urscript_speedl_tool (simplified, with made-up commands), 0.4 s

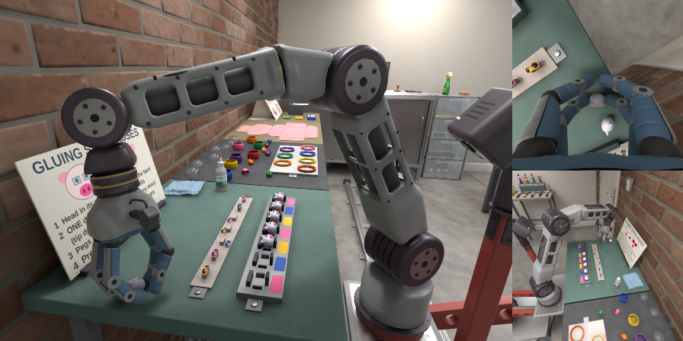R -169 313 372, 14 98 -12, -65 1 -76, 5, tips 18 -11 144, 18 10 144, -18 19 146, -18 -20 147. Camera 332, 0 32 95, 100 -1 0

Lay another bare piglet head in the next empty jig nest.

speedl(in_tool([-0.026, -0.032, -0.053, -0.18, -0.05, 0.69]), a=5)
rq_move(245)
set_thumb([0.000, 0.000, 0.000])
set_index([0.000, 0.000, 0.000])
set_middle([0.000, 0.000, 0.000])
set_ring([0.000, 0.000, 0.000])
